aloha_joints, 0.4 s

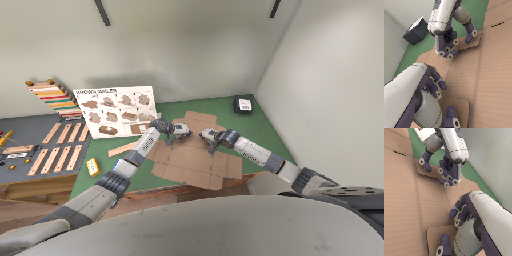R joints 14 39 -44 100 31 -38 10, 499 -148 8, 11 8 -99, 82 55 14, 19, tips 16 23 107, 17 69 108, 6 44 74, -10 40 66, -22 39 60. L joints 29 7 -38 68 59 -58 -56, 544 -32 8, 4 -14 -99, -24 96 -14, 19, tips 17 -23 107, 17 -70 108, 6 -44 75, -10 -40 66, -21 -39 60. Torso joints 773. Base. Head -9 54. Camera 121 -11 704, 58 -9 -81, -15 -99 0
[0.512, 0.125, -0.658, 1.180, 1.025, -1.021, -0.980, 0.20, 0.017, -0.023, 0.107, 0.017, -0.070, 0.108, 0.006, -0.044, 0.075, -0.010, -0.040, 0.066, -0.021, -0.039, 0.060, 0.245, 0.680, -0.771, 1.738, 0.537, -0.668, 0.174, 0.19, 0.016, 0.023, 0.107, 0.017, 0.069, 0.108, 0.006, 0.044, 0.074, -0.010, 0.040, 0.066, -0.022, 0.039, 0.060, 0.773, 0.000, 0.000, 0.000, -0.150, 0.950]

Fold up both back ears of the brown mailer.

[0.547, 0.145, -0.667, 1.203, 1.054, -1.100, -1.001, 0.19, 0.016, -0.023, 0.107, 0.017, -0.070, 0.107, 0.006, -0.043, 0.075, -0.010, -0.040, 0.066, -0.021, -0.039, 0.059, 0.298, 0.744, -0.810, 1.778, 0.653, -0.699, 0.107, 0.19, 0.016, 0.024, 0.107, 0.017, 0.069, 0.108, 0.006, 0.044, 0.074, -0.010, 0.040, 0.066, -0.021, 0.040, 0.060, 0.773, 0.000, 0.000, 0.000, -0.149, 0.948]
